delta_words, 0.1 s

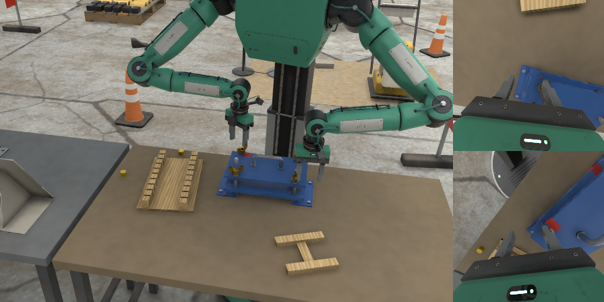R 58 897 1516, 0 100 -1, 67 0 -74, 60. L 293 897 1271, 1 100 0, -100 1 10, 60. Base. Camera 1879, 1 53 85, 100 -1 0

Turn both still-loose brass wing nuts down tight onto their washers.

R right 13 near 19 tipaway 0 open 1 L left 22 down 1 away 4 tipaway 0 open 1 B500500500
